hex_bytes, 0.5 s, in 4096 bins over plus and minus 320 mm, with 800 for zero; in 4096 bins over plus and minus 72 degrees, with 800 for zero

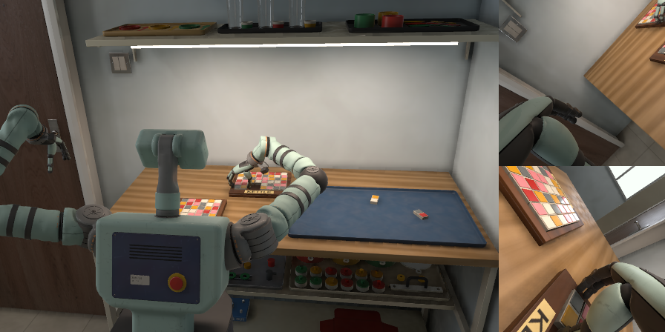R -62 773 1520, -4 98 18, -99 -6 11, 51, tips 12 7 104, 18 70 105, 3 70 106. L -622 551 1277, 0 100 0, -14 0 -99, 81, tips 13 10 103, 18 -89 104, 3 -90 105. Base. Camera 1643, -1 41 91, 100 3 0

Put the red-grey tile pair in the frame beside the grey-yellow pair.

80180F7FE8008008004E8806802800800807800800808800800800800800800800000800800800800800800800800800800800800
